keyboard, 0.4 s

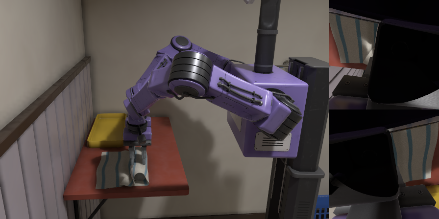R -96 508 1050, 0 100 -8, -100 0 -6, 29. L -91 510 959, -1 100 8, 100 0 6, 29. Base. Camera 1356, 0 31 95, 100 -1 0

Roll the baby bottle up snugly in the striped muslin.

R> d41 r4 w2 x1 L> d40 r5 w2 x1
